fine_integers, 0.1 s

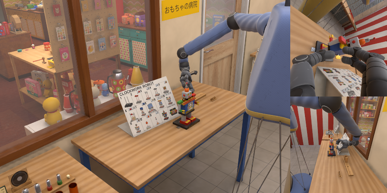R 607 -360 189, -44 81 -39, 28 53 80, 18, tips 0 -21 158, 15 19 159, -15 19 159. Base. Camera 20 1373 1000, 43 -80 -42, -89 -46 -5
60711,-36002,18937,-263,-22449,-13023,1789,0,-2134,15755,1517,1896,15945,-1517,1915,15924,0,0,0

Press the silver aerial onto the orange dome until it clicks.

61121,-35118,17397,478,-22351,-14071,2221,0,-2321,15904,1517,2145,16033,-1517,2146,16041,4,4,0
